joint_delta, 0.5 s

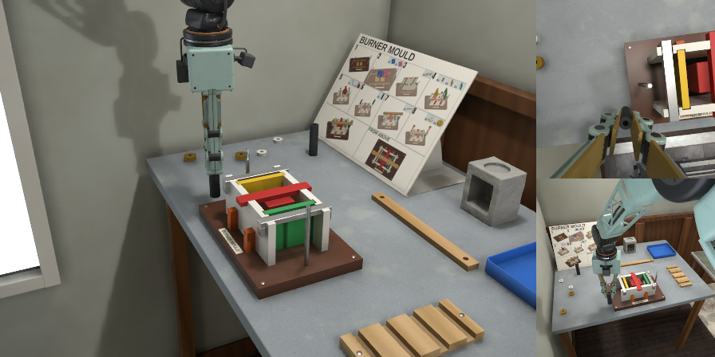R joints -14 49 85 0 46 29, 895 221 109, 0 0 -100, -25 -97 0, 19. Torso joints 123. Base. Camera 580 -729 571, 37 81 -45, 91 -41 0

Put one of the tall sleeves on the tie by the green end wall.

R525450471497580596490
